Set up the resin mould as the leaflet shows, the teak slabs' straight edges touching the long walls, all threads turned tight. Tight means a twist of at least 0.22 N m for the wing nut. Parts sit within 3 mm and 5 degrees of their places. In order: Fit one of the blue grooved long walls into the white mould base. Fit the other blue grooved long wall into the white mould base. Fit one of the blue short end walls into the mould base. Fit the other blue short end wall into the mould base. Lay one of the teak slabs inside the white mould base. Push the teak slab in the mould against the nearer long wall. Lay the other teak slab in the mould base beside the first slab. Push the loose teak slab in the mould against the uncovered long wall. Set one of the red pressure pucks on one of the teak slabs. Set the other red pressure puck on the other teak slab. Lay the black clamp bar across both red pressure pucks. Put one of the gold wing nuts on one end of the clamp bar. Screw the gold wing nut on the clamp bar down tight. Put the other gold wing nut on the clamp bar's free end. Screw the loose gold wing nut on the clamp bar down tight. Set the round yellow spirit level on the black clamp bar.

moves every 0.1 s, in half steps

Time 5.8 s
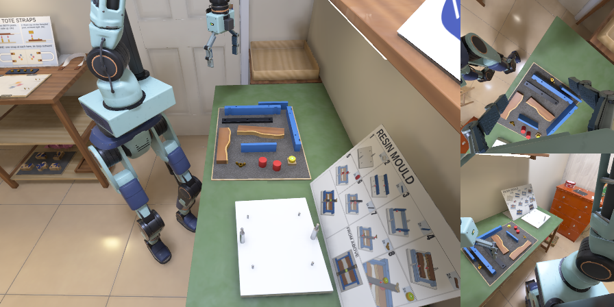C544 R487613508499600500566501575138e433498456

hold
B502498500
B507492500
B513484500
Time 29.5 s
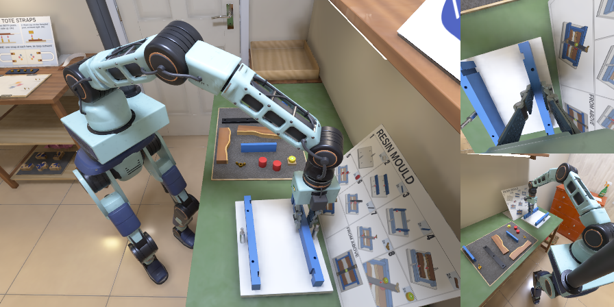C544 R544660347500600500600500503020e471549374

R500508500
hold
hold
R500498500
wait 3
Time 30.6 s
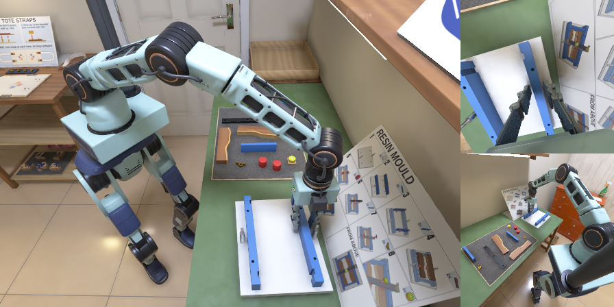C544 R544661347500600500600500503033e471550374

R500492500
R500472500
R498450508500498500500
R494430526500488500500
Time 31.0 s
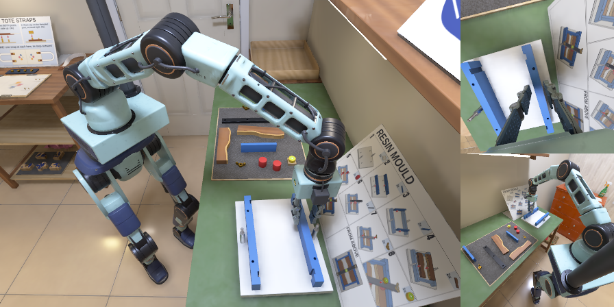C544 R544653348500600500600500504033e470546375

R487432551500476500500
R479456578500462500500
R475484594501454502500
R476496600499450503500
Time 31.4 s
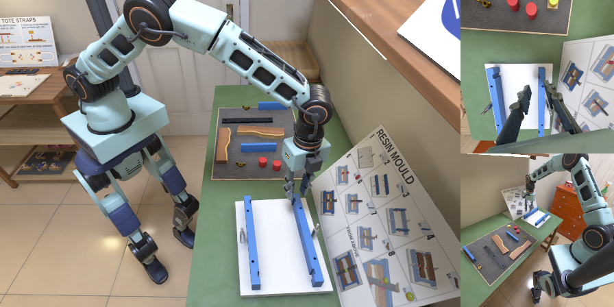C544 R539645366500600500594500533033e465532380

R476498600498448501500
R474500601500450500500
R474500601501450502500e488474520
R474500601501450502500e491480521
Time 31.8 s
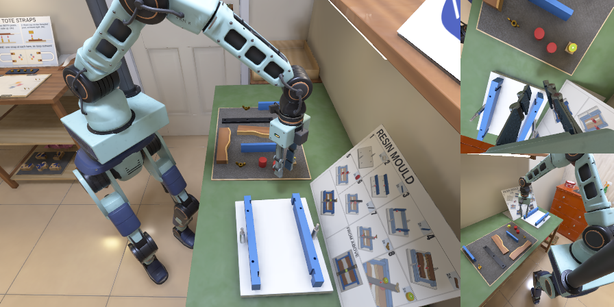C544 R534645388500600499575500566033e462524387

R474500601501450502500
R475500603501450502500
R475500603501450502500
R476500600501450502500
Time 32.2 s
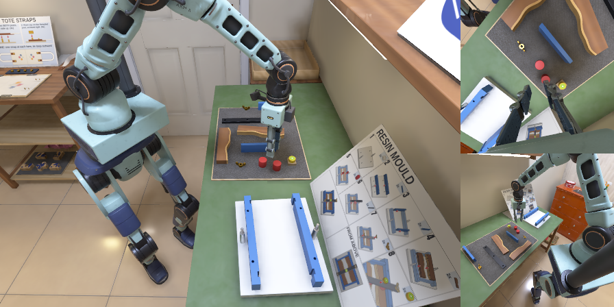C544 R528645410500600499545501590033e461520394

R476502600501450502500
R475504603502450499500
R476514593502454499500
R480538575500462500500
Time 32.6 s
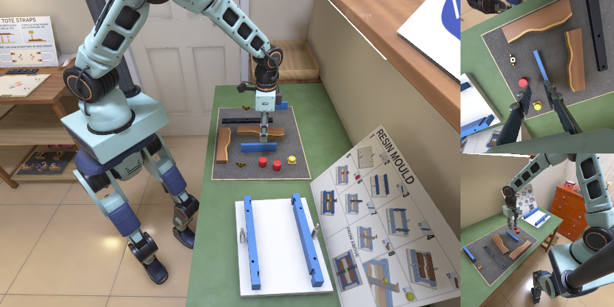C544 R522647431501600500510500599033e462519401

R488556552501474502500
R494554526501488502500
R498536505
R500518500502500499500
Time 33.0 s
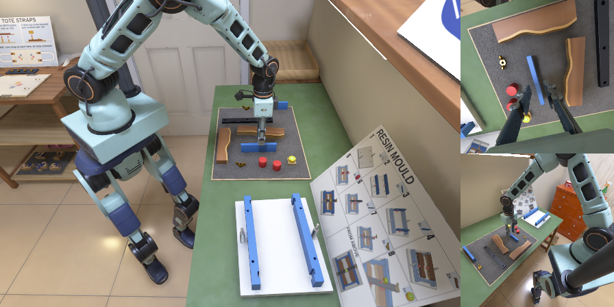C544 R521657436500600500502500600033e467525404

hold
hold
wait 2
R500502500
hold
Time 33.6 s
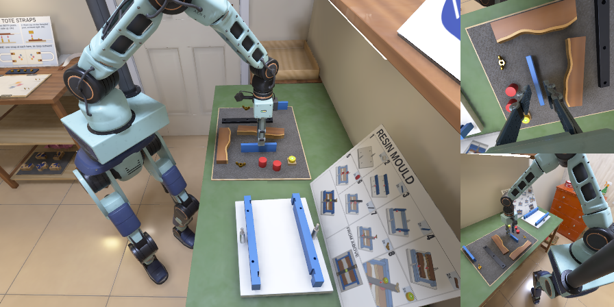C544 R521658436500600500502500600033e468525404

hold
hold
R499520498
R499540498e520524498
R499542498e520526498
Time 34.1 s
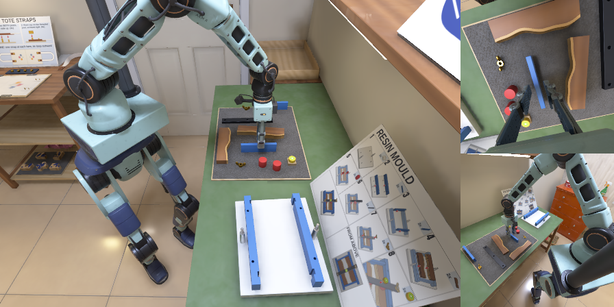C544 R521662435500600500502500600033e470528404

R502530499e514518501
R500514500e506508503
Re501502502
hold
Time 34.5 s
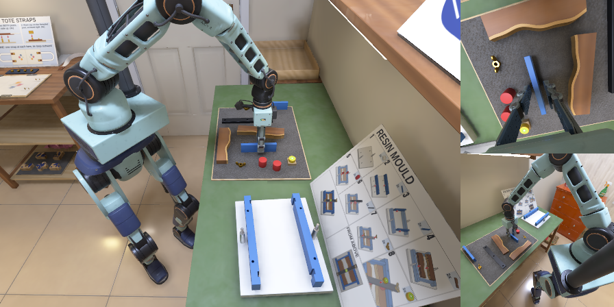C544 R521666435500600500502500600033e471530404

R502500499500500500467
hold
R500500500
hold
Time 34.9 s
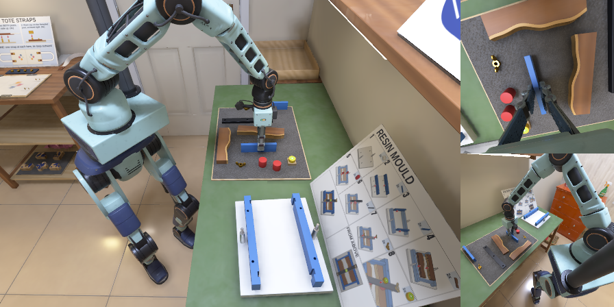C544 R521666435500600500502500600012e471530404

hold
hold
hold
hold
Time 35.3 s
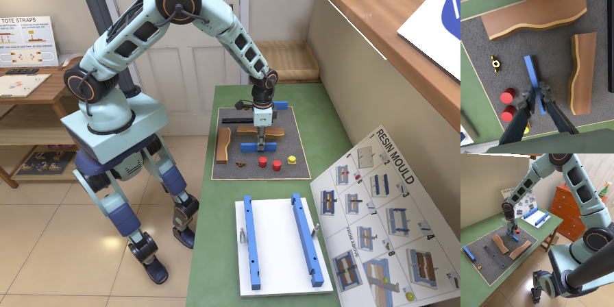C544 R521666435500600500502500600011e471530404

R500474500
R499446498
R499418494
R501404486
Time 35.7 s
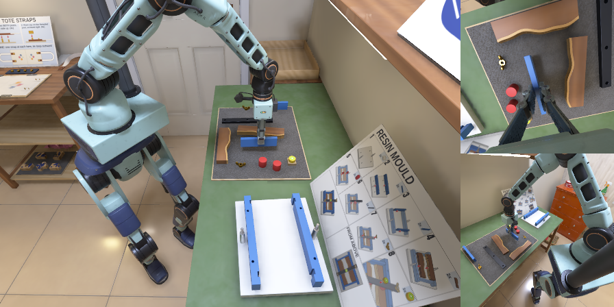C544 R521655435500600500502500600011e466524403

R503410457
R505432426498498501500
R506462403
R505486394e480500443
